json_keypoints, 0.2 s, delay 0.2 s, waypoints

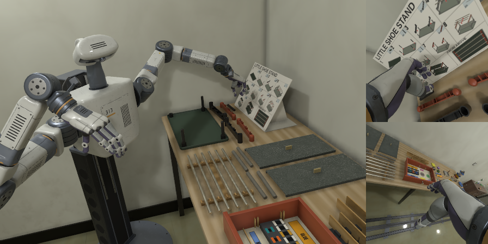R 411 -325 1184, 5 3 -100, 95 29 6, 96, tips 15 -12 123, 21 106 124, 4 106 125, -13 107 122, -28 104 102. L 335 744 946, -10 7 -99, -68 -73 2, 23, tips 15 -28 124, 23 -66 125, 6 -65 125, -10 -40 66, -21 -39 59. Base. Camera 1016 -779 1572, -53 73 -42, 83 54 -11
{"right": {"points": [404.0, -328.8, 1303.7, 355.2, -341.8, 1180.3, 466.0, -307.9, 1187.5], "thumb": [15.0, -12.0, 123.1], "index": [21.1, 105.6, 124.2], "middle": [4.0, 106.3, 125.3], "ring": [-12.5, 106.7, 121.6], "little": [-28.1, 104.4, 102.2]}, "left": {"points": [347.6, 735.6, 1065.1, 320.7, 728.4, 946.4, 349.7, 759.7, 945.6], "thumb": [14.9, -28.0, 124.4], "index": [23.4, -65.9, 125.3], "middle": [6.1, -65.4, 124.9], "ring": [-9.8, -39.9, 65.9], "little": [-21.4, -38.8, 59.2]}, "base": [0.0, 0.0, 0.000]}

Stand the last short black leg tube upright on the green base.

{"right": {"points": [404.3, -328.5, 1303.6, 355.5, -341.6, 1180.3, 466.2, -307.7, 1187.4]}, "left": {"points": [282.9, 798.1, 996.3, 261.4, 787.9, 876.8, 289.5, 820.1, 876.6], "index": [23.4, -66.1, 125.3], "middle": [6.2, -65.6, 124.9], "little": [-21.5, -38.8, 59.4]}, "base": [-0.1, 0.0, -0.001]}
